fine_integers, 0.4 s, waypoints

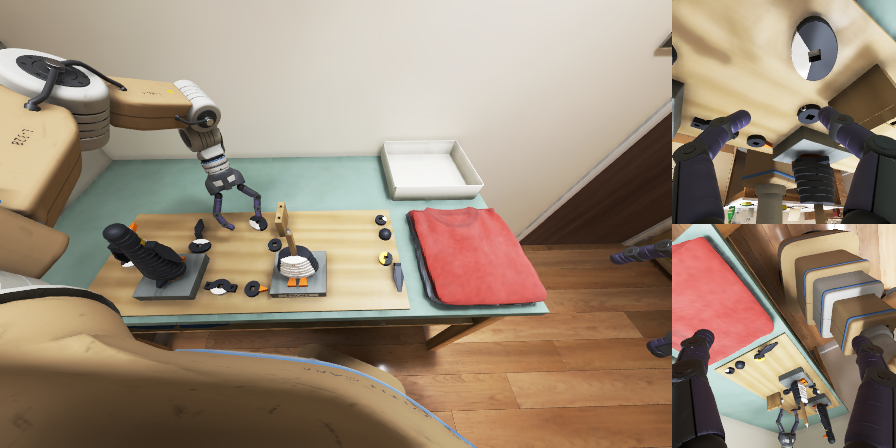R 333 -318 1065, -10 26 -96, -97 18 15, 126, tips 0 -74 146, 0 74 147. L 381 410 863, -24 -32 -92, 82 -57 -1, 63, tips 0 40 146, 0 -39 146. Base. Head 20 52. Camera 92 26 1359, 58 21 -79, 34 -94 0
33297,-31797,106508,-19195,23392,4119,12610,0,-7440,14611,0,7365,14673,38059,41029,86287,25779,13496,-5463,6316,0,4031,14557,0,-3945,14625,0,0,0,3506,9069

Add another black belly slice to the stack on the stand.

33311,-31830,106473,-19200,23396,4125,12610,0,-7436,14613,0,7361,14675,42457,41472,83378,23892,16065,-4902,6310,0,4015,14556,0,-3955,14629,7,-6,0,3479,9073
